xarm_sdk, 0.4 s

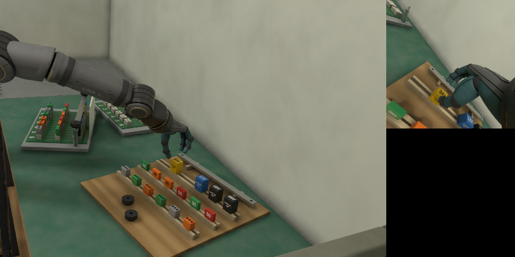R 664 -178 84, 15 4 -99, 96 22 16, 36, tips 13 15 104, 20 64 105, 5 64 105. Base. Camera 197 -1077 590, 45 80 -39, 89 -45 11
arm.set_servo_cartesian([663.8, -177.7, 83.6, 171.0, -0.2, 102.8])
arm.set_gripper_position(381)
arm.move_thumb(12.9, 15.1, 104.2)
arm.move_index(20.5, 64.0, 105.3)
arm.move_middle(5.2, 63.6, 104.8)
base.move(0.0, 0.0, 0.0)

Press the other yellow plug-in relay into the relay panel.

arm.set_servo_cartesian([665.4, -181.0, 68.6, 171.0, -0.2, 102.7])
arm.set_gripper_position(383)
arm.move_thumb(12.8, 15.2, 104.2)
arm.move_index(20.3, 64.4, 104.7)
arm.move_middle(6.1, 63.7, 104.7)
